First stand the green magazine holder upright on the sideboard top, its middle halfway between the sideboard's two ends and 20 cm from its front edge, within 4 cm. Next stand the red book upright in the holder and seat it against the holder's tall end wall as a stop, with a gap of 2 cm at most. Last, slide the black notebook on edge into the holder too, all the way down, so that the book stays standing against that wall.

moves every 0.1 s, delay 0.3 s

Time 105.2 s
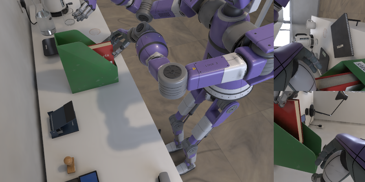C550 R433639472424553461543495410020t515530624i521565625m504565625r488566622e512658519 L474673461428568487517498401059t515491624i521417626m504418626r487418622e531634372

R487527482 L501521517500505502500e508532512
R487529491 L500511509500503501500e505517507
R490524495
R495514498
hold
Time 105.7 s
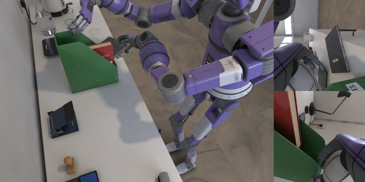C550 R429647457424553461543495410022t515529624i521565625m504565625r488566622e510662510 L478686472423564497504499400077t515499624i521408625m504407626r487408622e534651378

R500500501
hold
Rt500503500i500499500m500497500r500497500
R499499499t500505500i500496500m500495500r500495500 L498501499
R498499498t500505500m500495500r500495500 L496502498
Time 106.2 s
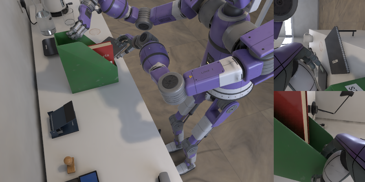C550 R427651456424552461543495410022t515529624i521565625m504565625r488566622e511663509 L478686472423564497503499400077t515499624i521408625m504407626r487408622e534651378

Rt500504500i500496500m500495500r500495500 L496503498
R499500500t500504500i500496500m500495500r500495500 L496503498
Rt500504500i500496500m500495500r500495500 L496503498
Rt500504500i500496500m500494500r500495500 L496503498
Rt500504500i500496500m500494500r500495500 L496503498
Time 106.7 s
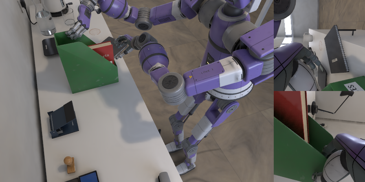C550 R427651456424552461543495410010t515535624i521560625m504558626r488559622e510663509 L476687472423564497504499400077t515499624i521408625m504407626r487408622e534651378

Rt500504500i500496500m500499499r500499500 L494503498
Ri500496500m500501499 L490504496
Rt500499500i500495500 L485504494
Rt501506498i500498499m500497499r500498499 L479503490
Rt502517494i499492497m500494498r500497499 L475502489t499500501
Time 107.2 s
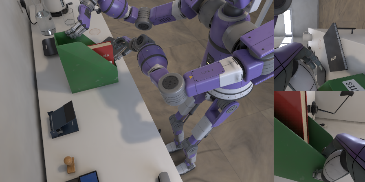C550 R427651456424552461543495410001t515539625i521555625m504555626r487555622e510663509 L474689470423564497504499400077t515499624i521408625m504407626r487408622e534651378

Rt503527488i499488493m501491496r500496498 L473501488
Rt504529486i499486493r501496498 L474501489e497494501
Rt504528487m501491496 L475500489t499500500e499498502
L478501490
L486500494
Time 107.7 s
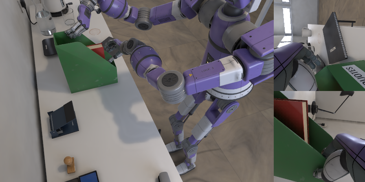C550 R426651456424552461543495410000t515541624i521553625m504554625r487554621e510663509 L463690465423564497504499400076t516498625i521408625m504407626r487408622e533648377

L495500498
Lt499501499
hold
Rt502521491i499489496m500493497r500498499 L502499501
Rt501507498i500496499m500498499r500499500 L512494504
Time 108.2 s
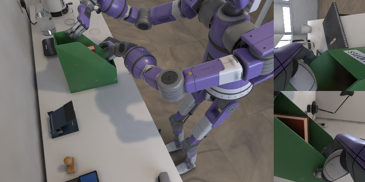C550 R426651456424552461543495410000t515541624i521553625m505553625r488554621e510663509 L456690462423564497504499400076t515499625i521408625m504407626r487408622e532646379

R501499499t500499500i500501500m500501500r500501500 L525489508
R501499500t500499500m500501500r500501500 L537484511
R501499501t500498500i500502500m500502500r500502500 L545481512
R504495502i500502500m500502500r500503500 L549479507500499500500
R509489503t500494500i500506500m500506500r500506500 L547480496500498500500
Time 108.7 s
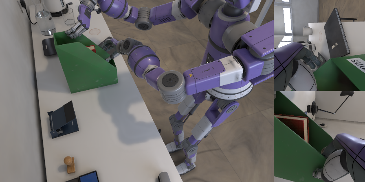C550 R427651456424552461543495410001t515539625i522555625m505555626r488555621e510663509 L465686465423564497504499400077t515499624i521408625m504407626r487408622e533648376

R516481504t500489500i500511500m500511500r500509500 L541484479500497500500
R522477508t500484500i500516501m500513500r500515500 L535488464500495499500
R528482522496501500500t500485500i499515500m499514500 L532490456500495499500
R532493537492503499500m499510500r500511500 L530491455500495500500e516497460
R532507549489504499500e537526523 L528492456499495500500
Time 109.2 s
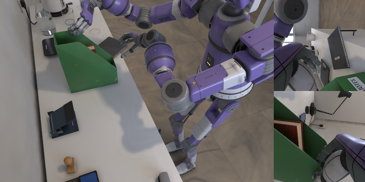C550 R433644458424552461543495410023t515528625i522566625m505565626r488565621e511662513 L487676459423564494508500400077t515499624i521408625m504407626r487408622e538651365

R531518554487505499500t500498500 L526492457499495500500
R531526553484506499500m500501500 L522493464499496499500
R532531550482507499500 L517496473499497499500
R534537545481508499500 L509498486
R536541541480508499500 L502499495500499500500
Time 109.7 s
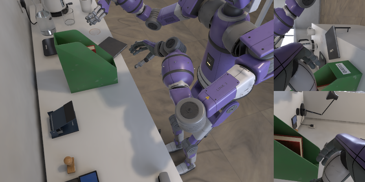C550 R447646479422546458536478409042t515518625i521576625m504575626r488576621e526672522 L501672439424564488515500401077t515499624i521408625m504407626r487408622e546650349

R539544538478508498500 L499500499500499500500
R539544535478509498500
R539545535478509499500
R539545535478509499500
R539545534477509499500
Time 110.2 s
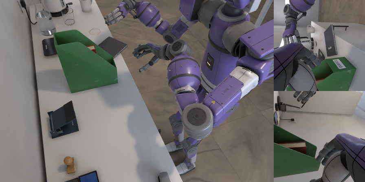C550 R466665501417532454524446419043t515518625i521576625m504576626r488576621e553691516 L505671434424564486518500402077t515499624i521408625m504407626r487408622e550649343

R540546534477509498500
R539546533477509499500
R537548532476509499500
R527552525474510498500
R516555516473511498500
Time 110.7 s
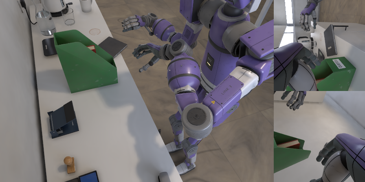C550 R488689522410514459510415448043t515518625i521576625m504576626r488576621e574699502 L505671434424564486518500402077t515499624i521408625m504407626r487408622e550649343

R505554506474511498500 L500500500
R497545500478509499500
R495535498483507499500
R496524498489505498500
R498513499494502498500
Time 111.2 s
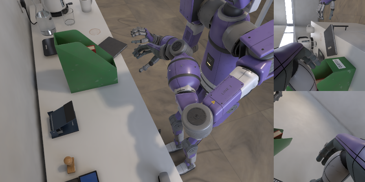C550 R495714530404501472502401489043t515518625i521576625m504576626r488576621e571700497 L505671434424564486518500402077t515499624i521408625m504407626r487408622e550649343

hold
R500501500500500500500
hold
hold
R489499498t500504500i500498501m500497500r500497500
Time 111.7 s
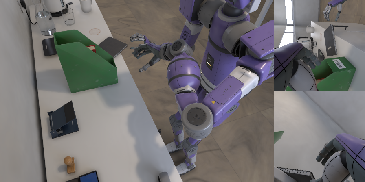C550 R494720529403500476500400500043t515518625i521576625m504576626r488576621e568700497 L505671434424564486518500402077t515499624i521408625m504407626r487408622e550649343

R478500496t500506500i500496501m500494500r500495500
R468500494i500495500
R465500493t500505500i500493500m500494500r500495500
R469499494t500504500i500493500m500494500r500495500
R477500496t500505500i500494500m500494500r500495500
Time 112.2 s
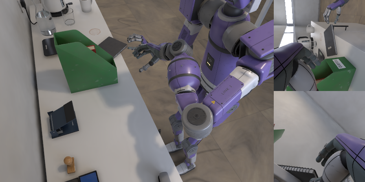C550 R488720528403500476501400500035t515522625i521573626m504572626r488573621e565700497 L505671434424564486518500402077t515499624i521408625m504407626r487408622e550649343

R487500498t500505500i500493500m500494500r500495500
Rt500505500i500493500m500494500r500495500
Rt500505500i500493500m500494500r500495500
Rt500505500i500493500m500494500r500495500
R500500500500499500500t500505500i500493500m500494500r500495500
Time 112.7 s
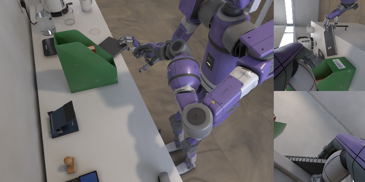C550 R476720526403500476500400500019t515529625i521563626m504563626r488565622e555698499 L505671434424564486518500402077t515499624i521408625m504407626r487408622e550649343

Rt500501499i500497499m500499499r500494500
Rt501515495i500490496m500496497r500491500
Rt503529488i499483492m501492495
Rt504537481i499478489m501489494r501494497
Rr501492496
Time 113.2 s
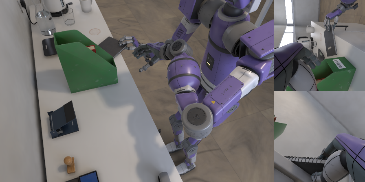C550 R476720526403500475500400500010t515533625i521557626m504558626r488557622e555698499 L505671434424564486518500402077t515499624i521408625m504407626r487408622e550649343

Ri499478489m500489495
Rt505536482r501493497
R500499501500500499500
R499492501504500497500
R498483501508499494500
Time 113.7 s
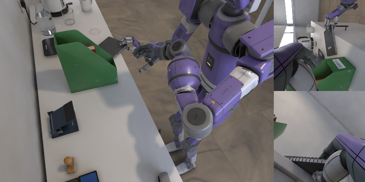C550 R476720526403500475501400499007t515535624i521556626m503557625r487556622e555698500 L505671434424564486518500402077t515499624i521408625m504407626r487408622e550649343

R496474501513497492500
R494470502515496491500
R490469504515494491500
R487471505515492492500e508496521
R485473505515490493500
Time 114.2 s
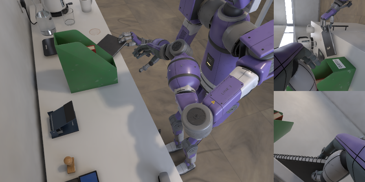C550 R474712526405515473490402482007t516534624i522556625m503556625r488555622e563700496 L505671434424564486518500402077t515499624i521408625m504407626r487408622e550649343

R484475504514489494500
R483476503514488495500
R482477501514488495500
R482479500514488495500t503536482m502491496
R483479498514488496500
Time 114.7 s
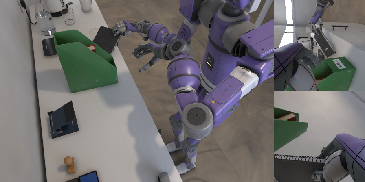C550 R466699528414535463484413454007t516534624i522556626m503555625r488555621e562696510 L505671434424564486518500402077t515499624i521408625m504407626r487408622e550649343

R484480495515488497500
R485480492515488497500
R486481489516489498500
R488482487516489498500
R490483484517490499500
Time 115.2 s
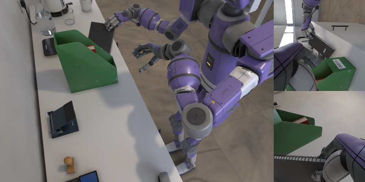C550 R458689525425551458491429430007t517534624i522556626m505556625r488555621e552686524 L505671434424564486518500402077t515499624i521408625m504407626r487408622e550649343

R492483482517491499500
R495485480518492500500
R497486479518493501500
R500487477518493501500
R503485476518494501500
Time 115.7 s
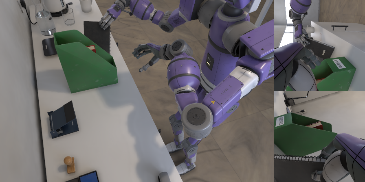C550 R453681517433565464504455411007t517534624i522556626m505556625r488555621e546678531 L505671434424564486518500402077t515499624i521408625m504407626r487408622e550649343

R508477476518494502500
R515468477517495503500
R523461478516496503500
R530458479513496502500
R536460480507496501500
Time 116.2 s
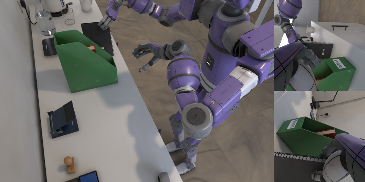C550 R457671505434573480515487402007t517534624i522556626m505556625r488555622e545673536 L504671434424564486518500402077t515499624i521408625m504407626r487408622e550649343

R540462481503497501500
R543465482500497500500
R543466482t501536482i497477489
R542467481499497500500
R540468477499496500500
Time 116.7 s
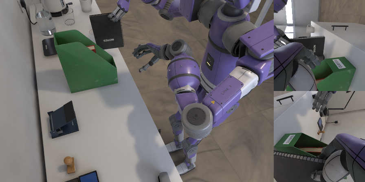C550 R476651496433573487520501402007t517534624i522556626m505556625r488555621e546667541 L505671434424564486518500402077t515499624i521408625m504407626r487408622e550649343

R532472468499495500500
R521479461499495500500
R511487461499494500500
R503493468499495500500
R499497482
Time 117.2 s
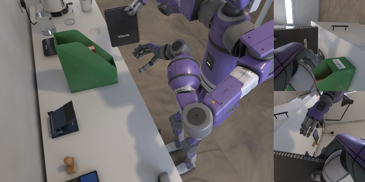C550 R494637481434573483526501404007t517534624i522556626m505556625r488555621e542659545 L505671434424564486518500402077t515499624i521408625m504407626r487408622e550649343

R499498494
hold
Rt500536482r501494497
hold
hold
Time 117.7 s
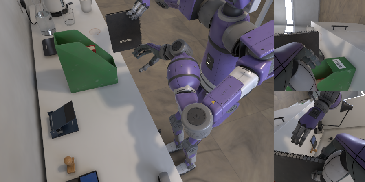C550 R495636473435574480530501405007t517534624i522556626m505556625r488555621e539652546 L505671434424564486518500402077t515499624i521408625m504407626r487408622e550649343

R500498500
hold
hold
R500499499
hold
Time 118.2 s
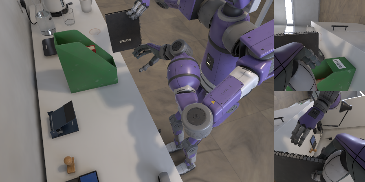C550 R495635473435573480531500405007t517534624i522556626m505556625r488555621e539653546 L505671434424564486518500402077t515499624i521408625m504407626r487408622e550649343

R500499500
R494501498500499501500
R482503494500499502500
R469505489500499503500
R459507485500499504500
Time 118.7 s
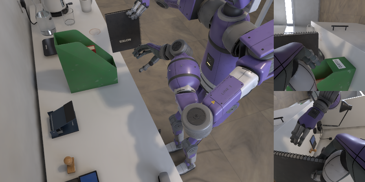C550 R494635472435573479531500405007t517534624i522556626m505556625r488555621e539652546 L505671434424564486518500402077t515499624i521408625m504407626r487408622e550649343

R458507485500499504500e492464507
R466506488501499503500e496457509
R473504490500499503500e497459506
R475503492500500503500e490482497
R468508491500500503500e476517484
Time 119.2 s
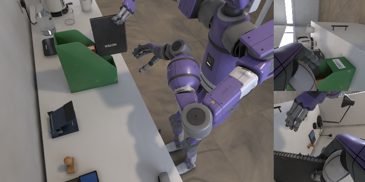C550 R475639465433571479533503406007t517534624i522556626m505556625r488555621e536636550 L504671434424564486518500402077t515499624i521408625m504407626r487408622e550649343

R461514486500499504500
R470528488500499503500
R488539495
R501549500
R505550502
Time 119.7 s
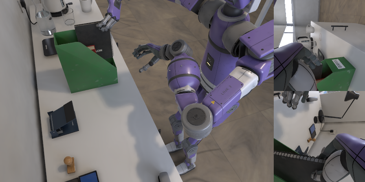C550 R460645460430568478534504406007t517534624i522556626m505556625r488555621e527639544 L504671434424564486518500402077t515499624i521408625m504407626r487408622e550649343

R504543502
R503536501
R503526501
R503519501
R501511500
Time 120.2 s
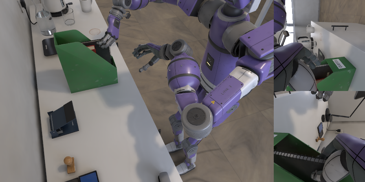C550 R460668460429567478533505406007t517534624i522556626m505556625r488555621e532645545 L504671434424564486518500402077t515499624i521408625m504407626r487408622e550649343

R500503500
R500500500
hold
hold
hold
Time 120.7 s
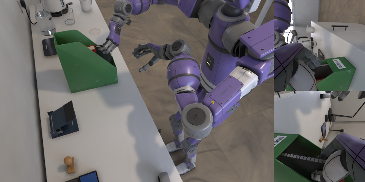C550 R460676460429567478533505406007t517534624i522556626m505556625r488554621e534647546 L505671434424564486518500402077t515499624i521408625m504407626r487408622e550649343

Rt499525490i498484493m500494497r500496498
R501499500t499506499i499496499m500499500r500499500
Rt500499500i500501500m500501500r500501500
R502498500t500499500i500502500m500502500r500502500
R506495501t500499499i500502499m500502499r500502500
R510491503t500499500i500502500m500503500r500503500
R514488505t499495500i500508500m500507500r500508500
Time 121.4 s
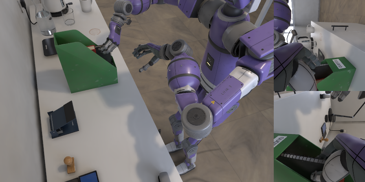C550 R460675460429567478533505406010t517532625i522557626m505557626r488555622e534647546 L505671434424564486518500402077t515499624i521408625m504407626r487408622e550649343

R516486506t498490500i499512500m500512500r500509500
R518484505t498486500i499515500m499514500r500513500e512473511
R520483505t499484500i499516500m499516500r500515500e516500507
R520483508t499487500i499514500m499515500r500518500
R520483511
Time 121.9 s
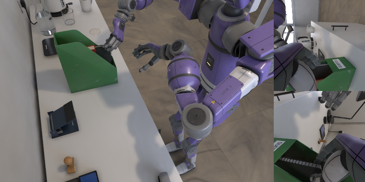C550 R467669462429567479533505406028t516525625i522568626m505567625r488565621e538634551 L505671434424564486518500402077t515499624i521408625m504407626r487408622e550649343

R521480515
R525479523
R525480527r499501500
R521484526
R513490518
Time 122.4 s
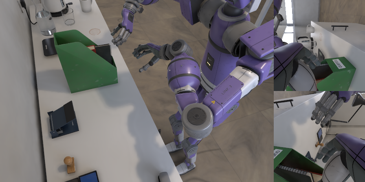C550 R478660468429567478533505406059t515510625i521584626m504584625r488584621e550649552 L505671434424564486518500402077t515499624i521408625m504407626r487408622e550649343

hold
R500499501
hold
hold
hold
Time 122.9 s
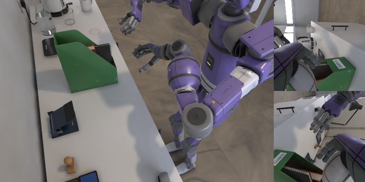C550 R485654477429567478533505406060t515509625i521584626m504584625r487585621e556656551 L505671434424564486518500402077t515499624i521408625m504407626r487408622e550649343

R500500500
hold
hold
hold
hold
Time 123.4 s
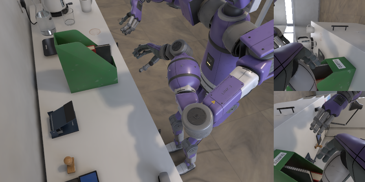C550 R485654477429567478533505406060t515509625i521584626m504584625r487585621e556656551 L505671434424564486518500402077t515499624i521408625m504407626r487408622e550649343

hold
hold
hold
hold
hold
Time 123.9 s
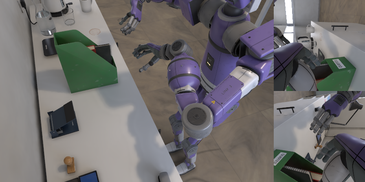C550 R485654477429567478533505406060t515509625i521584626m504584625r487585621e556656551 L505671434424564486518500402077t515499624i521408625m504407626r487408622e550649343

hold
hold
hold
hold
hold
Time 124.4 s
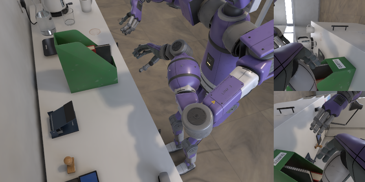C550 R485654477429567478533505406060t515509625i521584626m504584625r487585621e556656551 L505671434424564486518500402077t515499624i521408625m504407626r487408622e550649343

done
